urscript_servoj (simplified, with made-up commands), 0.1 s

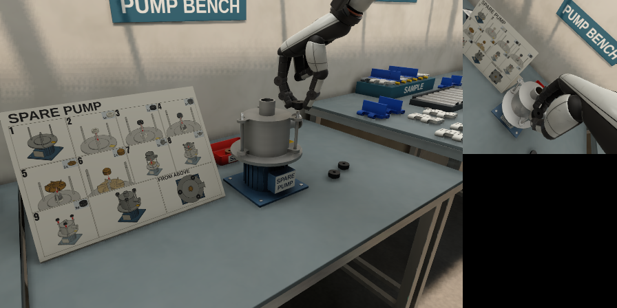R joints -9 -4 128 -25 24 20, 563 73 247, -1 -1 -100, 100 -3 -1, 22, tips 21 44 176, 34 87 178, 9 87 178, -15 60 80, -31 59 72. Torso joints 542. Base. Camera 215 708 426, 61 -68 -41, -75 -66 -1
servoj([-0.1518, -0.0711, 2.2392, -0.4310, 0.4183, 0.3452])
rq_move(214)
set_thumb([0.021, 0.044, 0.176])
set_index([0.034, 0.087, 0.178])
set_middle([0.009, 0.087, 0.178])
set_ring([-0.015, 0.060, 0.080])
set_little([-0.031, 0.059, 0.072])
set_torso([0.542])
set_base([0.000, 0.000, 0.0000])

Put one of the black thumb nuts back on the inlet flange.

servoj([-0.1526, -0.0718, 2.2426, -0.4356, 0.4135, 0.3556])
rq_move(242)
set_thumb([0.023, 0.061, 0.171])
set_index([0.032, 0.077, 0.175])
set_middle([0.009, 0.078, 0.175])
set_little([-0.030, 0.059, 0.072])
set_base([0.000, 0.000, -0.0001])
